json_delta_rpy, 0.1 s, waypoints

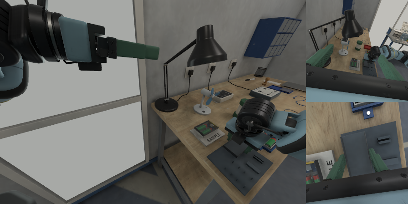R 562 -261 32, 23 -25 -94, -73 -68 0, 57. L 443 117 395, 68 -71 -17, -72 -70 2, 110. Base. Camera 210 23 421, 81 21 -55, 26 -97 0

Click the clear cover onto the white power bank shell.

{"right": {"position": {"x": 3.5, "y": -8.1, "z": 27.9}, "rotation": {"roll": 0.3, "pitch": -0.1, "yaw": 0.4}, "grip": 0.43}, "left": {"position": {"x": -0.2, "y": 0.1, "z": 0.1}}, "base": {"forward": 0.1, "left": -0.1, "turn_left": 0.0}}
